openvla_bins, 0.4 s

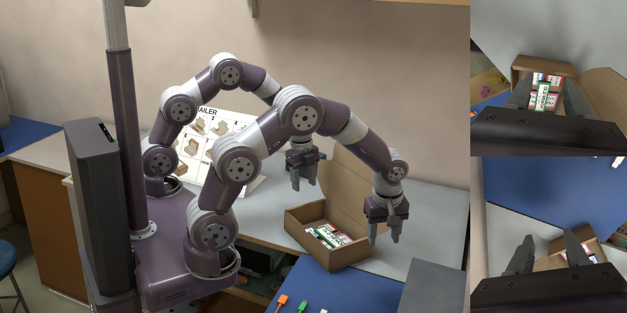R 375 205 1182, 10 83 55, -99 12 -1, 49. L 219 87 1483, 11 91 40, 89 -27 37, 51. Camera 874, -1 -90 -44

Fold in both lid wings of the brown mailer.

153 111 144 130 70 88 116 128 83 170 126 136 115 121
